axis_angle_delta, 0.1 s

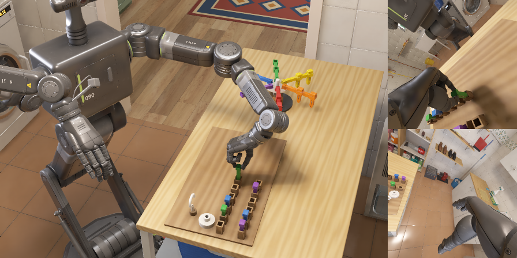R 433 -257 377, 0 0 -100, 100 0 0, 96, tips 15 -12 123, 21 106 124, 4 106 125, -13 107 122, -28 104 102. L 506 219 102, 8 -14 -99, 88 48 1, 5, tips 15 -31 124, 16 -59 125, 7 -43 71, -10 -40 64, -21 -39 58. Base. Camera 1416 -774 1352, -58 51 -63, 68 73 -3

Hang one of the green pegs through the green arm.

right position: 0.0 0.0 0.0
left position: -1.2 2.2 3.5; rotation: 0.01 0.01 1.00 6.5; gripper: 0.0; thumb: 0.1 -1.3 -0.4; index: 0.2 1.2 -0.4; middle: 0.0 0.0 -0.3; ring: 0.0 0.0 -0.3; little: 0.1 0.0 -0.2
base: 0.0 0.0 0.0
